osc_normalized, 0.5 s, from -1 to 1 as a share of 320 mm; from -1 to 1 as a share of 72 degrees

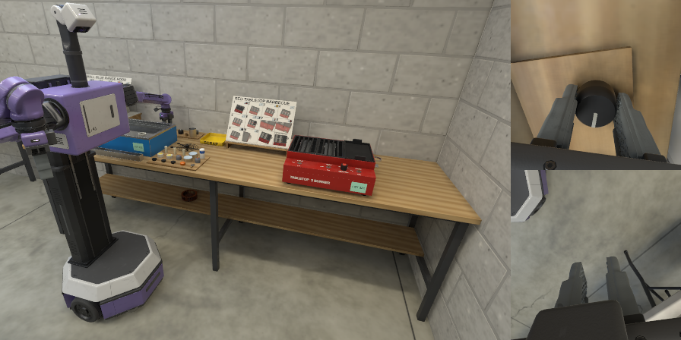R 335 -459 315, 0 0 -100, 82 -58 0, 24. L -55 797 31, 0 0 -100, 27 96 0, 39. Base. Camera 1067 -988 682, -21 87 -43, 97 26 4

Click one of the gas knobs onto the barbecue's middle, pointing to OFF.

[0.000, 0.000, 0.000, 0.000, 0.000, 0.000, 0.49, 0.085, -0.034, 0.298, 0.002, -0.005, 0.083, 0.37, 0.000, 0.000, 0.000]
